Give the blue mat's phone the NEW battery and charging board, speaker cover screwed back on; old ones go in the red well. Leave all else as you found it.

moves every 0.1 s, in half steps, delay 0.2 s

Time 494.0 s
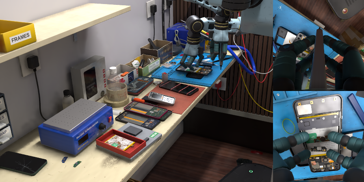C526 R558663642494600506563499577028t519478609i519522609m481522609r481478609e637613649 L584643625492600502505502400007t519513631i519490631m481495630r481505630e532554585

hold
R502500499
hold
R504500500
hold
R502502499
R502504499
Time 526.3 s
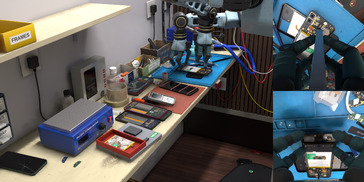C526 R546661652501600500553500585044t519470614i519530614m481533616r481467616e622604649 L568648634493600502504503400007t519513631i519490631m481495630r481505630e528558582

R491502508
R492500507
R495500503
hold
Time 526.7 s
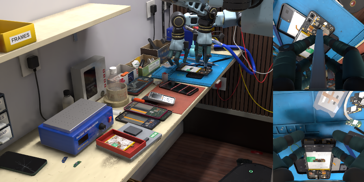C526 R544661653501600500553499585044t519470614i519530614m481533616r481467616e620602648 L568648634493600502504503400007t519513631i519490631m481495630r481505630e528558582

hold
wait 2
R501502502r500515487 Li501525486
R499504503m500485487
R498506501
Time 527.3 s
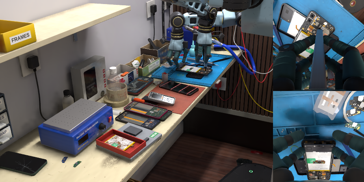C526 R543661654500600500553499585044t519470614i519530614m481533616r481467616e619601648 L568648634493600502504503400007t519513631i519490631m481495630r481505630e528558582

R500506500
hold
hold
hold
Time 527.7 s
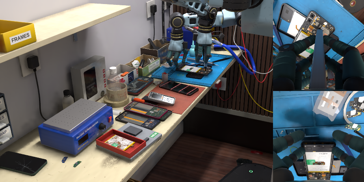C526 R543662654501600500553499585044t519470614i519530614m481533616r481467616e619601648 L568648634493600502504503400007t519513631i519490631m481495630r481505630e528558582

hold
R500500500
R500502500500502500500
hold
R501504497
hold
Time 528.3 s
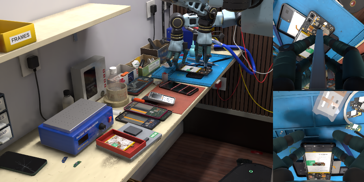C526 R543662654501600500553499585044t519470614i519530614m481533616r481467616e619601648 L568648634493600502504503400007t519513631i519490631m481495630r481505630e528558582

R502504499
R502502499
Rr500516487
R502500499
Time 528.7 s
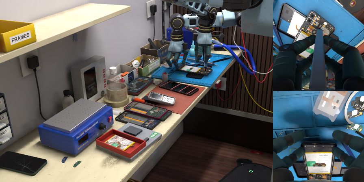C526 R543663654501600500553499584044t519470614i519530614m481533616r481467616e619601647 L568648634493600502504503400007t519513631i519490631m481495630r481505630e528558582

Rm500484487
hold
hold
hold
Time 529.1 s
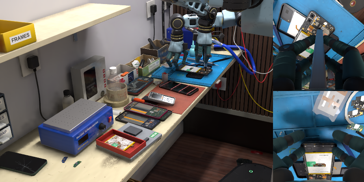C526 R543663654501600500553499584044t519470614i519530614m481533616r481467616e619601647 L568648634493600502504503400007t519513631i519490631m481495630r481505630e528558582

hold
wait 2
R503500501
R503502501
R503504501
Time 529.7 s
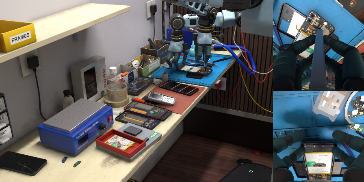C526 R543663654501600500553499584044t519470614i519530614m481533616r481467616e619601647 L568648634493600502504503400007t519513631i519490631m481495630r481505630e528558582

R502506499
R502506499
R502506499
hold
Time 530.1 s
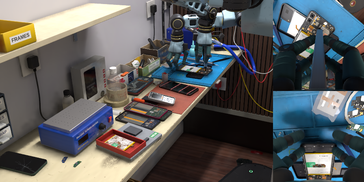C526 R543664654500600500553499585044t519470614i519530614m481533616r481467616e619601647 L568648634493600502504503400007t519513631i519490631m481495630r481505630e528558582

R502506499r500517487
hold
Rm500483487
hold
Li501525486
Li501525486
Li501525486
Li501525486
Rt500497502i500503502m500485489r500515489 Li501525486
Li501525486
Rt500495503i500505503m500487492r500514492 Li501525486
R502504499r500513492 Li501525486
Rt500496503i500504503m500488495r500512495 Li501525486
R502502499m500489496r500511496 Li501525486
Rm500490497r500510497 Li501525486
R502500499m500490498 Li501525486
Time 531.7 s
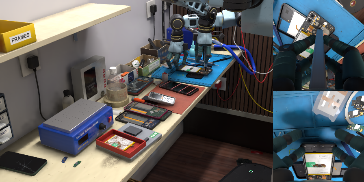C526 R543664654501600500553499585056t519464618i519536618m481533616r481467616e619601647 L568648634493600502504503400007t519513631i519490631m481495630r481505630e528558582

Rt500499501i500501501m500492500r500508500 Li501525486
R502498499m500493501r500507501e500494507 Li501525486
Rt500498502i500502502m500494503r500506503 Li501525486
R503496501m500495503r500505503 Li501525486
R502496499m500496503r500503503 Li501525486
R502496499m500497502r500502502 Li501525486
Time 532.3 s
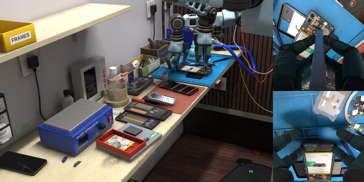C526 R543663654501600500553499585060t519462620i519538620m481533619r481467618e619601648 L568648634493600502504503400007t519513631i519490631m481495630r481505630e528558582

R502496499m500499501r500501501 Li501525486
R502494499m500500501r500500501 Li501525486
R502490499m500501500r500499501 Li501525486
R500490500m500503500r500497500 Li501525486
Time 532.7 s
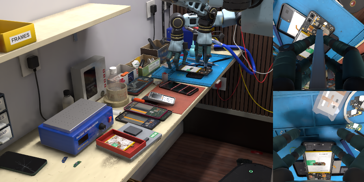C526 R543662654501600500553499585062t519461621i519539621m481533622r481467622e619601648 L568648634493600502504503400007t519513631i519490631m481495630r481505630e528558582

R500490500m500505499r500495499 Li501525486
Rm500505499 Li501525486
Li501525486
Rm500502500r500498500 Li501525486
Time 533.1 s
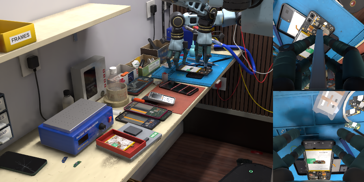C526 R543661654500600500553499584062t519461621i519539621m481535622r481465622e619601649 L568648634493600502504503400007t519513631i519490631m481495630r481505630e528558582

Li501525486
Li501525486
Rt500505496i500495496m500496496r500504496 Li501525486
Rt500506499i500491499m500492499r500508499 Li501525486
R502502499t500505496i500493494m500494494r500506494 Li501525486
Rt500503498i500499499m500499499r500501499 Li501525486
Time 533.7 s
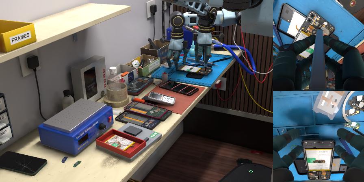C526 R543661654500600500553499584060t519462620i519538621m481538621r481462621e619600649 L568648634493600502504503400007t519513631i519490631m481495630r481505630e528558582

R502504496t500507497i500491497m500491497r500509497 Li501525486
R502504496t500505495i500496495m500496495r500504495 Li501525486
R504504495t500504495 Li501525486
R503502498500498500500t500502495i500499495m500499495r500501495 Li501525486
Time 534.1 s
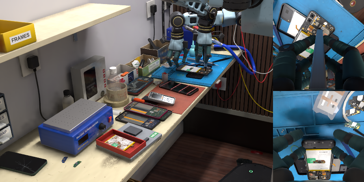C526 R543661654501600500553499584046t519469617i519531617m481531617r481469617e619601649 L568648634493600502504503400007t519513631i519490631m481495630r481505630e528558582

R503502498i500499497m500499497r500501497 Li501525486
R503502501t500505498i500492497m500492497r500508497 Li501525486
R502504499t500501500i500499499m500499499r500501499 Li501525486
R504506500t500499500 Li501525486
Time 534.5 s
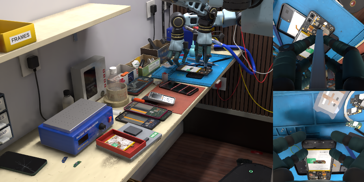C526 R544661653501600500553499585037t519473611i519527611m481527612r481473612e620601649 L568648634493600502504503400007t519513631i519490631m481495630r481505630e528558582

R503508498t500498500i500503500 Li502525486
R503510498 Li502525486
R502512499 Li502525486
R500512500 Li502525486
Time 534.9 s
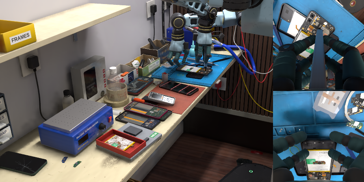C526 R544662653501600500553499585035t519474611i519525610m481525611r481475611e620601649 L568648634493600502504503400007t519513631i519490631m481495630r481505630e528558582

R500512500 Li502525486
R500508500 Li502525486
R502506499 Li502525486
Li502525486
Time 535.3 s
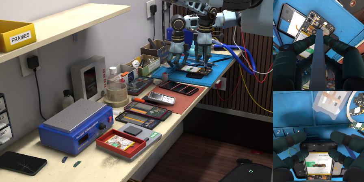C526 R544665653501600500553499585036t519474611i519526610m481526611r481474611e620602648 L568648634493600502504503400007t519513631i519490631m481495630r481505630e528558582

Li502525486
R500504500 Li502525486
Li502525486
Li502525486
Rm500501501r500499501 Li502525486
Li502525486
R502504499 Li502525486
R502506499 Li502525486
R502510499 Li502525486
Li502525486
R502512499 Li502525486
Li502525486
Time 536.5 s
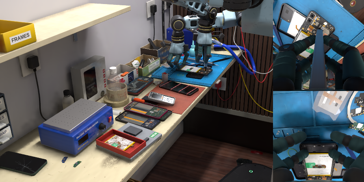C526 R544665653501600500553499585036t519474611i519526610m481526610r481474610e619602648 L568648634493600503504503400007t519513631i519490631m481495630r481505630e528558582

Li502525486
Rm500502502r500498502 Li502525486
Li502525486
Li502525486
Li502525486
Rm500503503r500497503 Li502525486
Li502525486
Li502525486
R501508502 Li502525486
R500506500t500499501i500501501m500504504r500495504 Li502525486
R500498500m500505505r500495505 Li502525486
R502492499t500496503i500504504m500509507r500491507 Li502525486
R501486502t500495504i500505504m500511508r500489508 Li502525486
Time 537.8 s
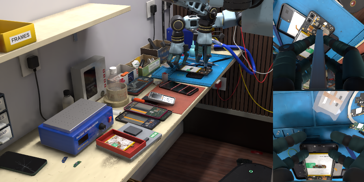C526 R544665653501600500553499585036t519474611i519526611m481525610r481474610e619601647 L568648634492600503504503400007t519513631i519490631m481495630r481505630e528558582

R501486502t500494505i500507505m500514508r500486508 Li502525486
R500486500t500495504i500506504m500513506r500487506 Li502525486
R498488501i500504503m500508503r500492503 Li502525486
R497490499m500500499r500500499 Li502525486
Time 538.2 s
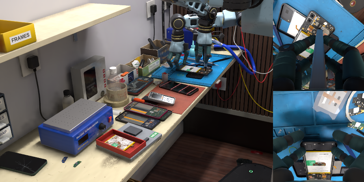C526 R544663653501600500553499585046t519469615i519531615m481534618r481466618e620601648 L568648634493600502504503400007t519513631i519490631m481495630r481505630e528558582

Rm500495497r500505497 Li502525486
R500496500m500495497r500505497 Li502525486
Rm500497498 Li502525486
Li502525486
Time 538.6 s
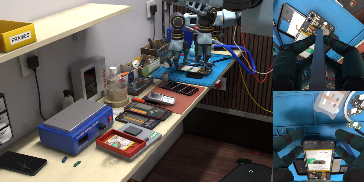C526 R544661653501600500553499585053t519465617i519535618m481538619r481462619e619601648 L568648634493600502504503400007t519513631i519490631m481495630r481505630e528558582

R502500499 Li502525486
Li502525486
Li502525486
R502496499 Li502525486
R502488499 Li502525486
R502476503t500501499i500499499m500499499r500501499 Li502525486
R503464512 Li502525486
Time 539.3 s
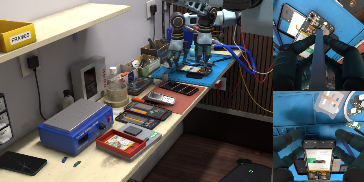C526 R544661653501600500553499585054t519465617i519535618m481535618r481465618e619601648 L568648634493600502504503400007t519513631i519490631m481495630r481505630e528558582

R507452531t500502499i500497499m500497499r500503499 Li502525486
R513442555t500505499i500493498m500493498r500507498 Li502525486
R519436577500496500500t500501499i500498499m500499499r500501499 Li502525486
R526440589500488500500i500500499 L502508499i502525486
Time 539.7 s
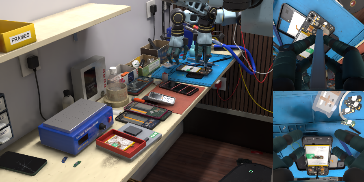C526 R544656655500600500553499585051t519467617i519534617m481534617r481466617e620600650 L568648634493600503504503400007t519513631i519490631m481495630r481505630e528558582

R537448583500472500500r500498500 L502502499i502525486
R548460567500452500500 L502492499i502525486
R558470549502434499500e552490550 L499482498i502525486
R564478536502422499500 L493472497i502525486
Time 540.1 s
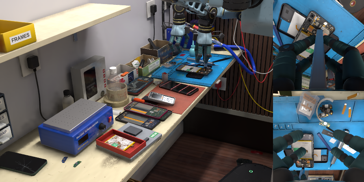C526 R548646669500600500547500588048t519468616i519532616m481532616r481468616e623597657 L568648634493600502504503400007t519513631i519490631m481495630r481505630e528558582

R569484528501416497500 L482470497i502525486
R569488521499412498500 L461476498i502525486
R568492512499412498500 L443484499i502525486
R568494501499410498500 L428488501i502525486
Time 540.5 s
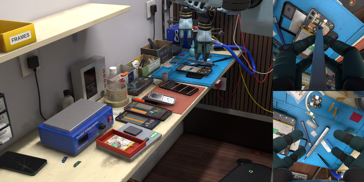C526 R557642676500600501508499600048t519468616i519532616m481532616r481468616e633596665 L567644634492600502504503400007t519513631i519490631m481495630r481505630e527556581

R569496491499412498500 L422492503i502525486
R570498483499410498500 L421494508i502525486
R567498480499412498500 L424498518i502525486
R566500478499412498500 L432500530i502525486
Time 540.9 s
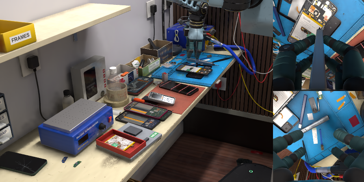C526 R568641678499600501459498591048t519468616i519532616m481532616r481468616e644596671 L557642635492600502504503400007t519513631i519490631m481495630r481505630e523554576

R562502479501412497500e558484519 L438504540500498500500i502525486
R556506477502412496500 L444504546i502525486
R547506476505412497500 L451504542i502525486
R534508472510412497500 L461502533i502525486
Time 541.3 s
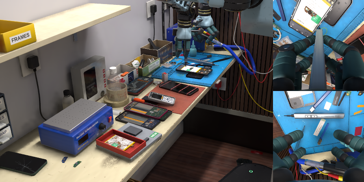C526 R579640675499600502419498559048t519468616i519532616m481532616r481468616e656594674 L545642639492600502504502400007t519513631i519490631m481495630r481505630e521555574

R523508469513412499500 L475500520i502525486
R515508467516414500500 L487500510i502525486
R511508468516416500500 Li502525486
R510508470516418500500 Li502525486
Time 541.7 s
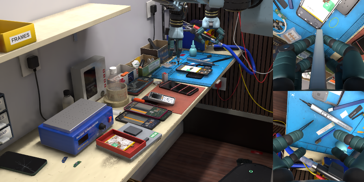C526 R585641671498600506401497512048t519468616i519532616m481532616r481468616e662592676 L537642646492600501505502400007t519513631i519490631m481495630r481505630e523558576

R508506474514428501500 Li502525486
R508504479510444501500 Li502525486
R505502485507464500500 Li502525486
Li502525486
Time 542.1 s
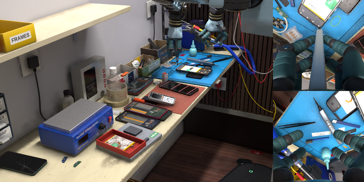C526 R587643667493599514406498465048t519468616i519532616m481532616r481468616e665591676 L537643646492600502505502400007t519513631i519490631m481495630r481505630e523558576

Li502525486
Li502525486
Li502525486
R501498497 Li502525486
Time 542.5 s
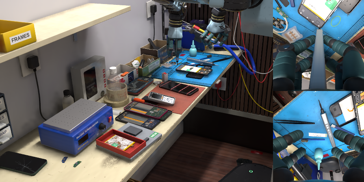C526 R587643665491598516413500451048t519468616i519532616m481532616r481468616e666590676 L537643646492600502505502400007t519513631i519490631m481495630r481505630e523558576

Li502525486
Li502525486
Li502525486
R500498496 Li502525486
Li502525486
Li502525486
Li502525486
Li502525486
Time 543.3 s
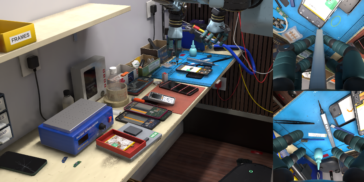C526 R587643665491598516413500451048t519468616i519532616m481532616r481468616e666590676 L537643646492600502505502400007t519513631i519490631m481495630r481505630e523558576

Li502525486
Li502525486
Rt500495505i500505505m500505505r500495505 Li502525486
Rt500484512i500516512m500516512r500484512 Li502525486
Rt500474515i500526515m500526515r500474515 Li502525486
Rt500474510i500528510m500528510r500472510 Li502525486
Rt500485504 Li502525486
Rt500492500 Li502525486
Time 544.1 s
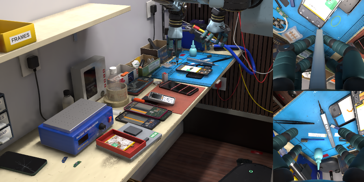C526 R587643665491598516413500451079t519451628i519546627m481547627r481454627e666590676 L537643646492600502505502400007t519513631i519490631m481495630r481505630e523558576

Li502525486
Li502525486
Rt500506500i500493500m500493500r500507500 L501498497500498500500i502525486
Rt500512500i500487500m500487500r500513500 L502498496500488500500i502525486
R501500497500498500500t500511500i500488500m500488500r500512500 L504498495500474500500i502525486
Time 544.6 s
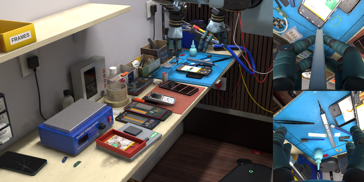C526 R587643665491598516413500451112t519434631i519566631m481566631r481434631e666590676 L537643646492600502505502400007t519513631i519490631m481495630r481505630e523558576

R500500496502492503500t500511500i500488500m500488500r500511500 L508498493500450500500i502525486
R499500491504484507500t500511500i500488500m500488500r500511500 L508498490500428500500i502525486
R498502485510472513500t500511500i500488500m500488500r500512500 L510498489500410500500i502525486e508494509
R496502479513460518500t500511500i500488500m500488500r500511500 L511498487500400500500i502525486
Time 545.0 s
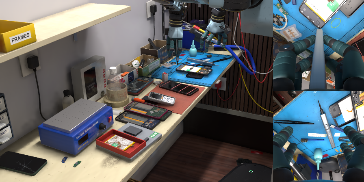C526 R587643665490598516413499450089t519447631i519552631m481553631r481447631e666590676 L537643646492600501518502402007t519513631i519490631m481495630r481505630e524558577

R495502477515450521500t500511500i500488500m500488500r500511500 L511498487500396500500i502525486
R494502475516444523500t500511500i500488500m500488500r500512500 L510498485500394500500i502525486
R493502474517440525500t500512500i500488500m500488500r500512500 L511498487500394500500i502525486
R493502474518440526500t500512500i500488500m500488500r500512500 L512498488500394500500i502525486
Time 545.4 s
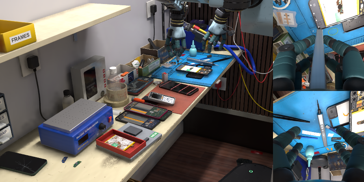C526 R586643662478596519425496434061t519461632i519538631m481539631r481460631e670589676 L539643644493600496566502425007t519513631i519490631m481495630r481505630e525557578

R495502473518440526500t500513500i500488500m500488500r500512500 L511498491500394500500i502525486
R495504473518442526500t500513500i500487500m500487500r500513500 L511498495500394500500i502525486
R488504465517446525500t500506500i500494500m500494500r500508500 L512500500500394500500i502525486
R480504456516452526500t500505500i500494500m500494500r500506500 L514500501500394500500i502525486e506498506
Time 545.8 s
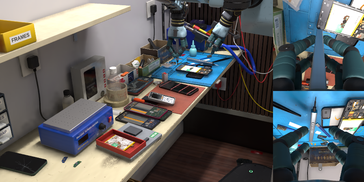C526 R584644658459589518453495412032t519476632i519525631m481525631r481474631e678587676 L540642642496600493597502476007t519513631i519490631m481495630r481505630e525558578

R466506436511462526500t500504499i500496499m500496499r500504499 L515500502501394502500i502525486
R455508422508472525500t500508497i500490496m500490496r500510496 L514498503501394502500i502525486
R447512413506480525500t500500499i500499500m500499500r500502500 L514498503500394500500i502525486
R446516416504484521500t500498501e455554480 L512498504502394499500i502525486
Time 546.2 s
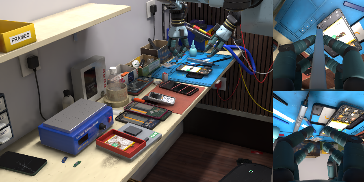C526 R581644651442581511480499402015t519485631i519516631m481516631r481483631e682587675 L543643642501600492593502536007t519513631i519490631m481495630r481505630e525557579

R457526430501488518500e461546479 L510498505502394499500i502525486
R470538450501492513500 L507498508500394500500i502525486
R485548472 L503498510500394500500i502525486
R495550484 L503500512500394500500i502525486
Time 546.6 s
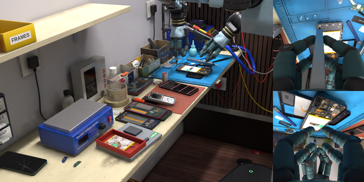C526 R572647638432573507491500400013t519485631i519514631m481514631r481486631e676596671 L545643643505600494556502583007t519513631i519490631m481495630r481505630e525557579

R499542494 L501498513500394500500i502525486
R501534497 L498498513500394500500i502525486
R500524500 L497498514500394500500i502525486e506486506
R502516499 L497498514500392500500i502525486e506486506
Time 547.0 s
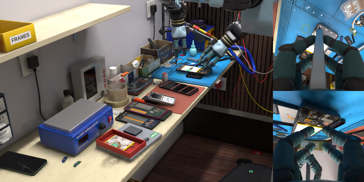C526 R570655634429570506492500400013t519485632i519515631m481515631r481485631e674600668 L546643645508600498498502600007t519513631i519490631m481495630r481505630e525557579

L497498511500392500500i502525486
L495498510500394500500i502525486
Rt501500500 L492500507500394500500i502525486
L489500505500394500500i502525486
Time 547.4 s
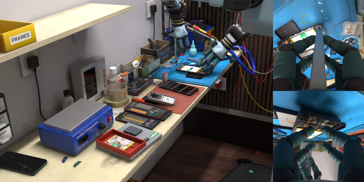C526 R570656634429570506492500400013t518485631i519514631m481515631r481485631e674601668 L546642648507600503440502580007t519513631i519490631m481495630r481505630e526554579

L488498503500394500500i502525486
Rt501500500i500502501 L486498499500394500500i502525486
L486498499500394500500i502525486
L483498499500394500500i502525486
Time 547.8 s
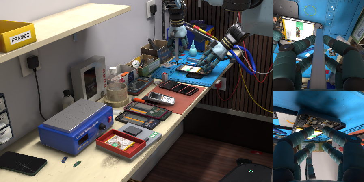C526 R570657634429570506493500400013t518485631i519514630m481515631r481485631e674601668 L544642650504600507405502531007t519513631i519490631m481495630r481505630e526552580

L484500500500398500500i502525486e506494506
L484500500500404500500i502525486e505496504
Ri500502502 L488500500500422500500i502525486e504498502
Rt502500500 L492498498500442500500i502525486
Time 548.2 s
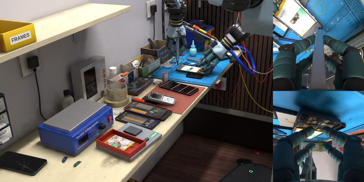C526 R570657634429570505493500400013t518485631i519514630m481515631r481485631e674601668 L541642650500600508404502472007t519513631i519490631m481495630r481505630e527549580

R502512499i500503502 L496498498501466502500i502525486
L499498498i502525486
Li502525486
Li502525486
